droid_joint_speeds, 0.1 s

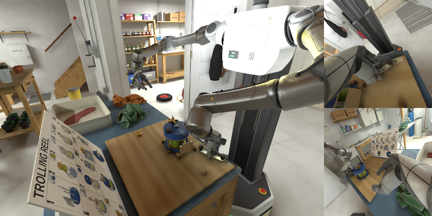R joints 33 77 -42 99 142 -51 -12, 537 -301 213, -41 71 -57, 87 50 0, 21, tips 14 25 134, 17 77 135, 7 47 80, -11 44 71. L joints 64 50 -89 105 110 -68 -101, 452 183 28, 0 0 -100, 92 39 0, 13, tips 16 -37 134, 25 -66 135, 7 -65 135, -11 -43 65. Torso joints 803. Base. Camera 852 558 498, -39 -82 -43, -89 44 -4

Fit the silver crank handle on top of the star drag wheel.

[0.00, 0.01, 0.00, 0.01, 0.00, 0.00, 0.00, 0.80, 0.000, 0.000, 0.000, 0.000, 0.000, 0.000, 0.000, 0.000, 0.000, 0.000, 0.000, 0.000, 0.06, 0.09, 0.05, 0.14, 0.05, -0.05, 0.08, 1.00, 0.000, 0.000, 0.000, 0.000, 0.000, 0.000, 0.000, 0.000, 0.000, 0.000, 0.000, 0.000, 0.000, 0.000, 0.000, 0.00]
